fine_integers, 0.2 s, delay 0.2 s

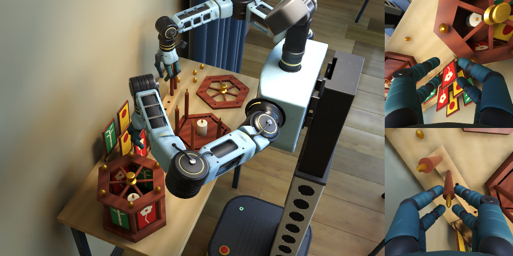R 530 -139 147, 0 0 -100, -90 44 0, 14, tips 19 -15 131, 19 15 132, -19 13 131, -19 -14 131. L 404 279 245, 0 0 -100, 72 69 0, 27, tips 18 22 131, 19 -22 131, -19 -22 131, -19 22 131. Base. Camera -65 1085 1285, 25 -64 -73, -92 -39 2
53031,-13932,14688,-16562,26690,-10,1406,1858,-1514,13142,1857,1513,13163,-1857,1292,13084,-1857,-1360,13096,40418,27927,24503,-12325,-28894,14,2750,1849,2210,13077,1857,-2160,13101,-1857,-2156,13085,-1857,2160,13102,0,0,0

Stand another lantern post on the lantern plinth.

52705,-13814,17772,-16562,26688,-13,0,1858,-446,12695,1857,-342,12398,-1857,-162,12447,-1857,97,12458,40422,27920,24502,-12327,-28895,20,2791,1850,2227,13071,1857,-2197,13110,-1857,-2193,13093,-1857,2196,13111,-11,14,-1
